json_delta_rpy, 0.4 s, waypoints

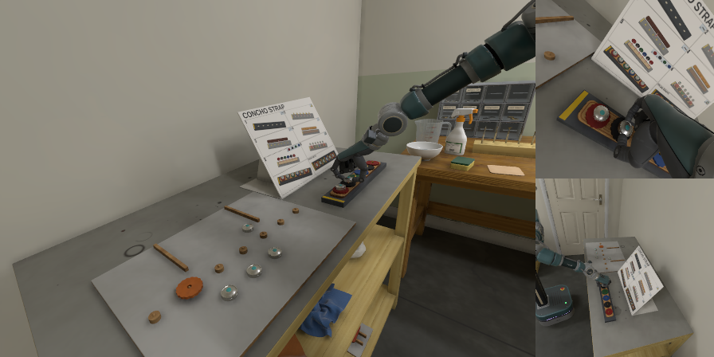R 423 -541 32, 0 0 -100, 98 -22 0, 14, tips 17 27 106, 17 66 107, 6 45 63, -10 43 56, -22 42 51. Base. Camera 283 194 352, 47 -80 -37, -88 -47 -9

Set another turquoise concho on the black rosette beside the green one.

{"arm": {"position": {"x": 0.8, "y": -1.3, "z": -1.7}, "grip": 0.00, "thumb": {"thumb_x": 0.1, "thumb_y": 4.5, "thumb_z": -1.2}, "index": {"index_x": 1.0, "index_y": -6.1, "index_z": -2.8}, "middle": {"middle_x": 0.0, "middle_y": 0.0, "middle_z": -0.1}, "ring": {"ring_x": -0.1, "ring_y": -0.2, "ring_z": 0.2}, "little": {"little_x": 0.4, "little_y": -0.5, "little_z": 0.6}}, "base": {"forward": -0.1, "left": -0.1, "turn_left": 0.0}}
